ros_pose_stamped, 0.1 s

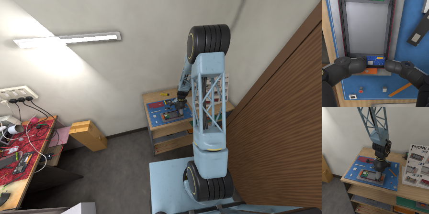R 641 -58 36, 4 0 -100, 99 14 4, 30, tips 0 -28 158, 30 120 161, 0 26 160, -30 116 164. Camera 18 193 851, 65 -9 -75, -13 -99 0
pose: {position: {x: 0.6410, y: -0.0576, z: 0.0361}, orientation: {x: 0.655, y: 0.756, z: 0.015, w: 0.015}}
gripper: {position: 0.0299}
thumb: {thumb_x: 0.0000, thumb_y: -0.0277, thumb_z: 0.1577}
index: {index_x: 0.0303, index_y: 0.1205, index_z: 0.1605}
middle: {middle_x: 0.0000, middle_y: 0.0256, middle_z: 0.1604}
ring: {ring_x: -0.0303, ring_y: 0.1163, ring_z: 0.1642}

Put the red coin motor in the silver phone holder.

pose: {position: {x: 0.6412, y: -0.0566, z: 0.0410}, orientation: {x: 0.655, y: 0.756, z: 0.015, w: 0.015}}
gripper: {position: 0.0307}
thumb: {thumb_x: 0.0000, thumb_y: -0.0281, thumb_z: 0.1579}
index: {index_x: 0.0303, index_y: 0.1232, index_z: 0.1583}
middle: {middle_x: 0.0000, middle_y: 0.0262, middle_z: 0.1602}
ring: {ring_x: -0.0303, ring_y: 0.1205, ring_z: 0.1609}
